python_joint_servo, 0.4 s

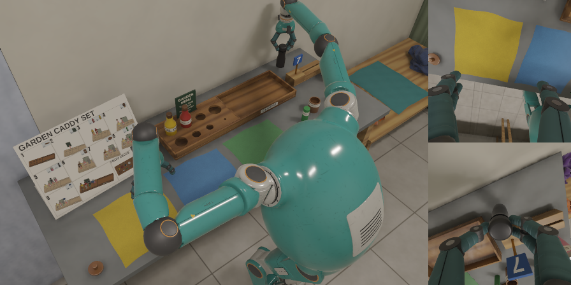R joints 101 73 -64 34 -93 98 -77, 584 -569 957, 0 -1 -100, -48 -88 1, 31, tips 0 -24 145, 12 24 146, -12 24 146. L joints 118 118 -77 126 -66 96 -54, 341 393 1024, 1 0 -100, 0 -100 0, 126, tips 0 75 145, 12 -74 147, -12 -74 147. Torso joints 411. Base. Camera -344 790 2074, 48 -47 -74, -70 -71 0
right.servo_j([1.760, 1.272, -1.115, 0.599, -1.615, 1.714, -1.341])
right.gripper.move(0.031)
right.move_thumb(0.000, -0.024, 0.145)
right.move_index(0.012, 0.024, 0.146)
right.move_middle(-0.012, 0.024, 0.146)
left.servo_j([2.057, 2.053, -1.336, 2.195, -1.157, 1.682, -0.944])
left.gripper.move(0.126)
left.move_thumb(0.000, 0.075, 0.145)
left.move_index(0.012, -0.074, 0.147)
left.move_middle(-0.012, -0.074, 0.147)
torso.move(0.411)
base.move(0.000, 0.000, 0.000)

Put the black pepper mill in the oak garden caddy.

right.servo_j([1.787, 1.346, -1.084, 0.885, -1.577, 1.797, -1.113])
right.gripper.move(0.016)
right.move_thumb(0.000, -0.003, 0.136)
right.move_index(0.012, 0.007, 0.141)
right.move_middle(-0.012, 0.005, 0.140)
